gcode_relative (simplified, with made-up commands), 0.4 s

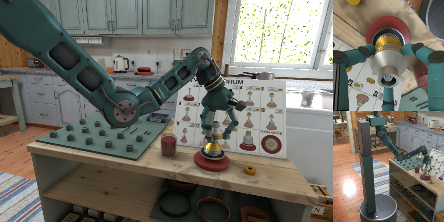R 473 -356 103, 0 0 -100, -33 94 0, 53, tips 0 -34 152, 30 17 152, -31 18 152. Base. Camera -102 -421 340, 89 37 -28, 39 -92 3

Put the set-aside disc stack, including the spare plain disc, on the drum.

G91 G1 X-0.2 Y-0.2 Z-25.3 A0.0 B0.0 C0.0 S38.7
M100 (index) 0.0 -1.3 -0.2
